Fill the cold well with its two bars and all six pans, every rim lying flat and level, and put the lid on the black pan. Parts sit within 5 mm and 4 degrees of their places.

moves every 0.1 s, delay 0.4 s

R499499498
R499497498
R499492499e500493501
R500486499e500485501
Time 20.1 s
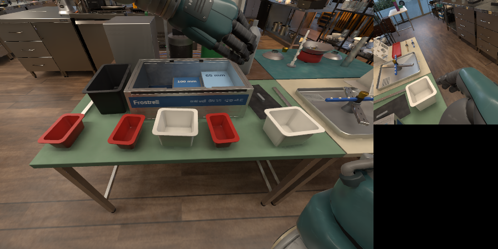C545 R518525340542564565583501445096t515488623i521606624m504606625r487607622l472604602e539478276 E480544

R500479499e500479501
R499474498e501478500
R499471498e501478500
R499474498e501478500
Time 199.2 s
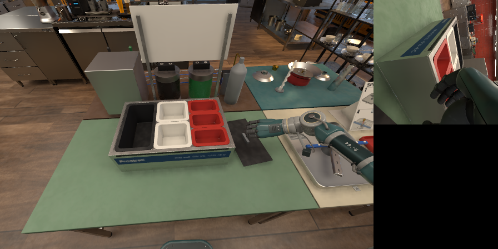C549 R573635355480579558403491479036t515521624i521573625m504572625r488572621l472575609e615580253 E498549

B520490500
B511495500
hold
hold
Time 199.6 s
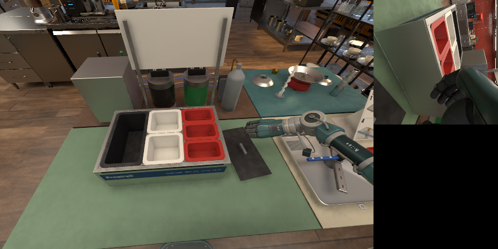C549 R573635354480579558403491479036t515521624i521573625m504572625r488572621l472575609e615580253 E498549

hold
hold
hold
hold
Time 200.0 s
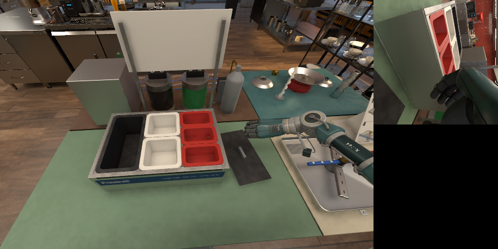C549 R573635354480579558403491479036t515521624i521573625m504572625r488572621l472575609e616580255 E498549

hold
hold
hold
R499507499
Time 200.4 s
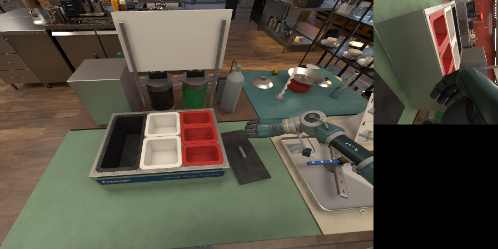C549 R573635355480579558403491479036t515521624i521573625m504572625r488572621l472575609e616580256 E498549

R499517499
R499530499
R500539499
R500548498
R501550498
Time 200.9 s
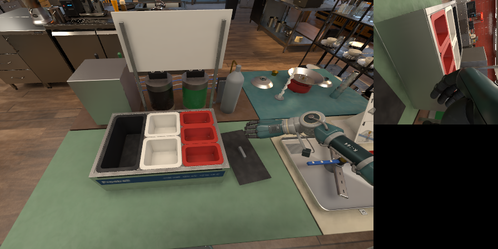C549 R573637355480579558403491479036t515521624i521573625m504572625r488572621l472575609e616581256 E498549

R501548498
R500542499
R500532499
R499521499
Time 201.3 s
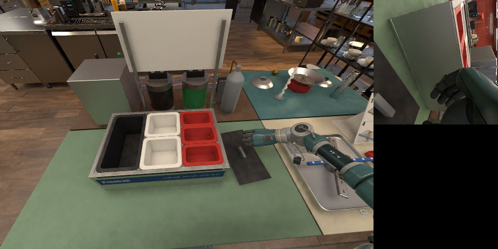C549 R573654355480579558403491479036t515521624i521573625m504572625r488572621l472575609e612588258 E498549

R500509499
R499503498
hold
R499499499
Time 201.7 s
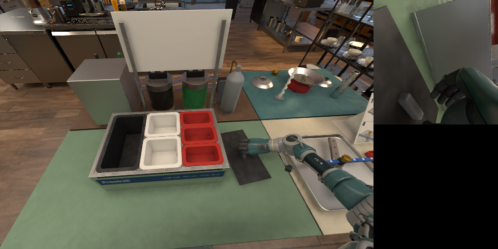C549 R574669355480579558403491479036t515521624i521573625m504572625r488572621l472575609e607597261 E498549

hold
R499501500
R497506501
R497510501
R498512501
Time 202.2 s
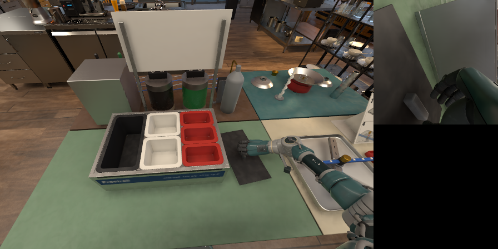C549 R574671355481579558403491479036t515521624i521573625m504572625r488572621l472575609e606599261 E498549

R499511500t500501500i500499500r500497500l500497500
R499511499t500506499i499498500m500499500
R499508498t500502500i500499500m500498500r500499500l500498500
Rt500503500m500499500r500499500l500499500
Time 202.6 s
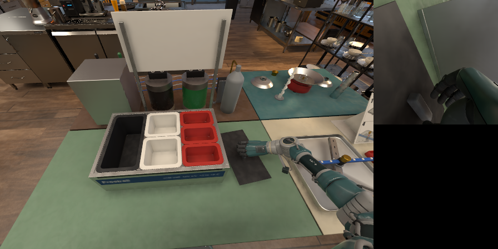C549 R574674356480579558403491479036t515521624i521573625m504572625r488572621l472575609e604600263 E498549

R499500499t501509498i500496499m500497499
Rt500501500i499500500m501500500
Rt500504499i500498500m500498500r500496500l500496500
Rt499498501i500501501r500499500l500498500
